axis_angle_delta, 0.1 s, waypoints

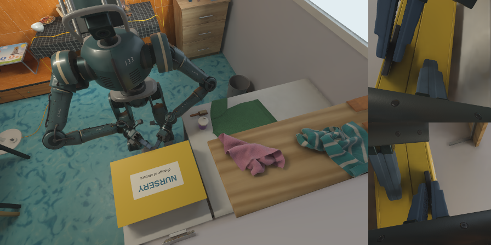R 384 35 897, 77 64 -8, 11 0 99, 8. L 384 49 841, 70 -66 -26, -34 1 -94, 0. Base. Camera 760 145 1730, -49 11 -86, 27 96 -3

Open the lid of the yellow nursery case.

right position: -0.3 0.3 0.1; rotation: -0.05 -0.50 0.86 0.9; gripper: 0.7
left position: 0.3 0.2 -0.1; rotation: -0.58 -0.69 -0.43 0.3
base: 0.0 0.0 0.0
